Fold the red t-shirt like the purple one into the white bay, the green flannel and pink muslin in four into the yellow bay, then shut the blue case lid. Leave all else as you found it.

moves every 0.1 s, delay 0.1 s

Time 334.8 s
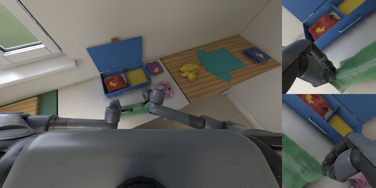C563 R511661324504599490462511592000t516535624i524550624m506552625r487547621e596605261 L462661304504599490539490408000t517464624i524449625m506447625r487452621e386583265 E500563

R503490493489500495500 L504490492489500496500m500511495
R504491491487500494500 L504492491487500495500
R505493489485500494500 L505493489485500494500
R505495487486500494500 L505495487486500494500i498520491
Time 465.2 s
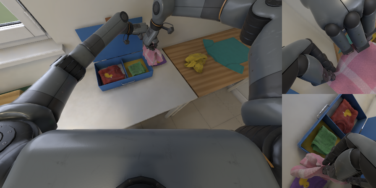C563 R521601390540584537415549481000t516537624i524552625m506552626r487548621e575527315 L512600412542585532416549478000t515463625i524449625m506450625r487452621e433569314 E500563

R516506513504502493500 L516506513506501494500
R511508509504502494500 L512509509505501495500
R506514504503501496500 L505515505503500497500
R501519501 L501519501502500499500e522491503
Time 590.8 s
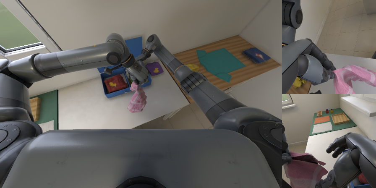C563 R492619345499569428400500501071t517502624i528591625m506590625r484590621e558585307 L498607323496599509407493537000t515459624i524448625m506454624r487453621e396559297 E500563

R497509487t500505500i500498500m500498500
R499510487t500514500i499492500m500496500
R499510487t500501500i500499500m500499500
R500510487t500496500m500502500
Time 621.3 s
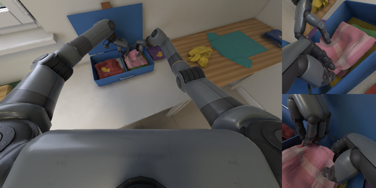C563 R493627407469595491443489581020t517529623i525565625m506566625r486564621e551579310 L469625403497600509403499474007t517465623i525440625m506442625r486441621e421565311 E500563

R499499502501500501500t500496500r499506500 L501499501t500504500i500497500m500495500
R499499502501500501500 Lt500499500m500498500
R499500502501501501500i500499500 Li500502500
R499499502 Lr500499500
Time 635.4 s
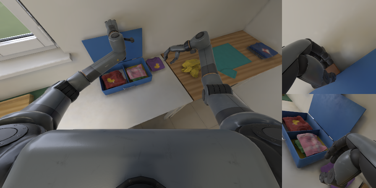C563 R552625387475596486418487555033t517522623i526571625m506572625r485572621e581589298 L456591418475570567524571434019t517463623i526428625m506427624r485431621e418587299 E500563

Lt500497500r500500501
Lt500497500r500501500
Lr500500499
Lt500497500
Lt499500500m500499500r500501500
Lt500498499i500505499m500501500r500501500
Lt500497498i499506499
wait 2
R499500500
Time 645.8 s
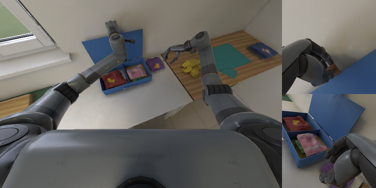C563 R551625387475596486418487555033t517522623i526571625m506572625r485572621e581590298 L457591414475570567525571434011t517456621i526429625m506428624r485431621e417589297 E500563

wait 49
L499504501m500501500
Lt500506501i500504499
L499504502t500515502i500502499r500499500
Lt500520502i500500499r500498500
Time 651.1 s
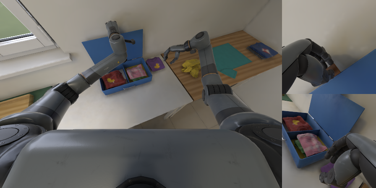C563 R551625387475596486418487555033t517522623i526571625m506572625r485572621e581590298 L458591413475570567525571434012t517457622i526429625m506428624r485431621e417589297 E500563

L499504502t500516501i500500501
Li500501500r500498500
L500502501
L500500501
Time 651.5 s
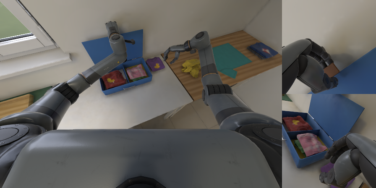C563 R551625387475596486418487556033t517522623i526571625m506572625r485572621e581590298 L457592414475571566525571434031t517476623i526429625m506428624r485429621e417589297 E500563

hold
L499500500
hold
hold
L500500500
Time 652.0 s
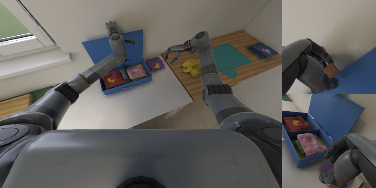C563 R551625387475596486418487556033t517522623i526571625m506572625r485572621e581590298 L457592414475571566525570434031t517477623i526429624m506428624r485428621e418589297 E500563

hold
Lt500497500i500502500m500502500r500503500
Lt500495500i500504500m500504500r500505500
L500500500m500504500
Lt500496500i500504500m500504500r500505500
L500500500t500497500i500504500m500504500r500505500
Lt500497500i500504500m500504500r500505500
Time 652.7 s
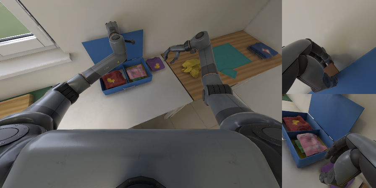C563 R551625387475596486418487556033t517522623i526571625m506572625r485572621e581590298 L457592414475571566525570434022t517472623i525433624m506433624r486433621e418589297 E500563

Lt500497500i500504500m500504500r500505500
Lt500497500i500504500m500504500r500505500
L500500500t500497500i500504500m500504500r500505500
Lt500496500i500504500m500504500r500501500
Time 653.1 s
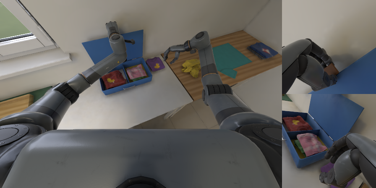C563 R551625387475596486418487556033t517522623i526571625m506572625r485572621e581590298 L457592414475571566525570434014t517469623i525438624m506438624r486439621e418589297 E500563

Lt500501500i500504500m500504500
Li500499500m500505500
Li500499500m500505500
Lt500499500i500501500m500499500r500501500
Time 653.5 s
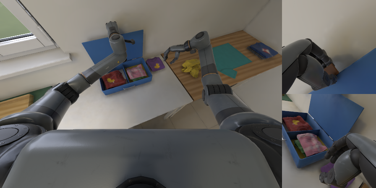C563 R551625387475596486418487556033t517522623i526571625m506572625r485572621e581590298 L457592414476571566525570433011t517469624i525441625m506442625r486439621e418589297 E500563

Lt500494499i500504499m500500499
Lt501489497i499507498m500501498r500502499
Lt501487496i499507497m500503498r500503499
Li499506498
L500500500m500503499
Lt501490497
L499500501
L499501501r500503499
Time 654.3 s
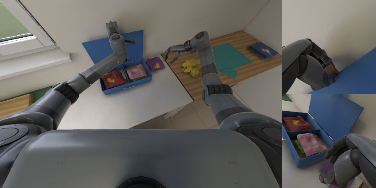C563 R551625387475596486418487556033t517522623i526571625m506572625r485572621e581590298 L457593414476571566525570433007t517467623i524442624m506443624r486440621e418589297 E500563

hold
hold
R500500500
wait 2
L501502497
L502502493
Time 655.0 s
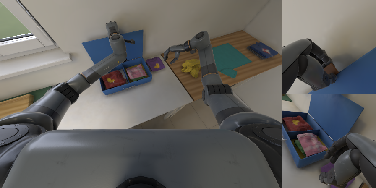C563 R552625387475596486418487555033t517522623i526571625m506572625r485572621e581590298 L457593414476571566525570433007t517466623i524442624m506443624r486440621e418589297 E500563

L504502489
L506502486
L506502484
L506502484e496504495
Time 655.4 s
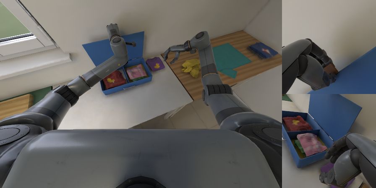C563 R552625387475596486418487556033t517522623i526571625m506572625r485572621e581590298 L459593409476571566525570433006t517466623i524443624m506443624r486441621e417591295 E500563

L506503484e496503495
L506503484
L506503484
L506504485m500504499
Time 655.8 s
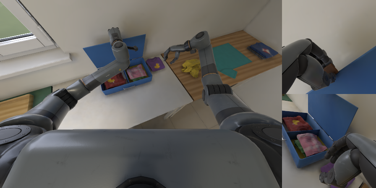C563 R552625387475596486418487556033t517522623i526571625m506572625r485572621e581590298 L462595402476571566525570433004t517465622i524444624m506443624r486442621e415593292 E500563

L506504485
L506504484
L506505485t502492498i500504499
L506506485m500503498
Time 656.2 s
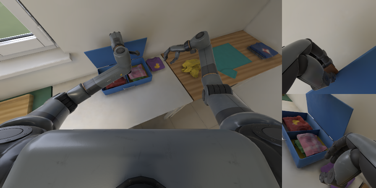C563 R552625387475596486418487556033t517522623i526571625m506572625r485572621e581590298 L464597395476571566525570433003t517464622i524444624m506444624r486442621e415595288 E500563

L506506485
L506507485i500504499e498503495
L506507485
L506507486m500503499
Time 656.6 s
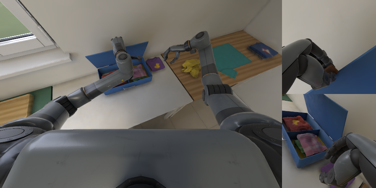C563 R552625387475596486418487556033t517522623i526571625m506572625r485572621e581590298 L467600388476571566525571434003t517464622i524445624m506445624r487443620e414598285 E500563

L506508486
L506509486
L505509486501500501500
L505509486
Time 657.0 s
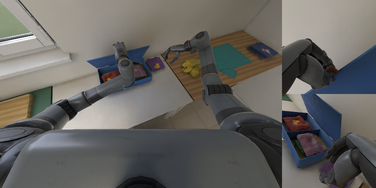C563 R552625387475596486418487555033t517522623i526571625m506572625r485572621e581590298 L469603382475571566525571434002t517464622i524445624m506445624r487443620e414600282 E500563

L505510487501500500500
L505511487501500500500
L505511487
L505511488501500501500
